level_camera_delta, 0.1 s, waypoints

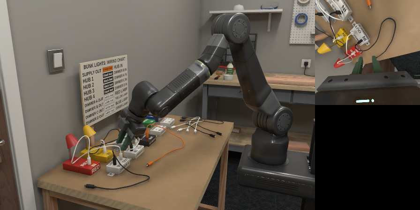R -134 414 948, -42 88 20, 52 41 -75, 27. Base. Camera 567, 0 27 96, 100 1 0

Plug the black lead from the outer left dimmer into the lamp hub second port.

R496502493514478491500 B500500500
